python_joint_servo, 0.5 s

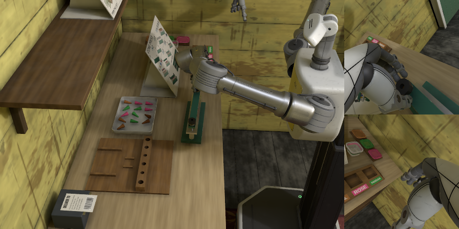R joints 72 134 -57 111 -93 86 -115, 347 -610 331, 0 0 -100, 42 -91 0, 104, tips 9 -10 133, 25 112 135, 7 113 135, -11 113 131. L joints 106 18 -91 86 132 -42 -40, 526 -224 120, 0 0 -100, 36 93 0, 36, tips 14 -25 134, 26 -76 135, 6 -77 135, -11 -44 71. Torso joints 639. Base. Camera 447 1370 1189, 10 -78 -61, -99 -12 0
right.servo_j([1.253, 2.332, -1.001, 1.944, -1.619, 1.503, -2.007])
right.gripper.move(0.104)
right.move_thumb(0.009, -0.010, 0.133)
right.move_index(0.025, 0.112, 0.135)
right.move_middle(0.007, 0.113, 0.135)
right.move_ring(-0.011, 0.113, 0.131)
left.servo_j([1.855, 0.322, -1.580, 1.503, 2.297, -0.734, -0.696])
left.gripper.move(0.036)
left.move_thumb(0.014, -0.025, 0.134)
left.move_index(0.026, -0.076, 0.135)
left.move_middle(0.006, -0.077, 0.135)
left.move_ring(-0.011, -0.044, 0.071)
torso.move(0.639)
base.move(0.000, 0.000, 0.000)

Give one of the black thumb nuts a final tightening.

left.servo_j([1.826, 0.303, -1.536, 1.453, 2.305, -0.819, -0.790])
left.gripper.move(0.026)
left.move_thumb(0.015, -0.026, 0.134)
left.move_index(0.026, -0.068, 0.135)
left.move_middle(0.006, -0.068, 0.136)
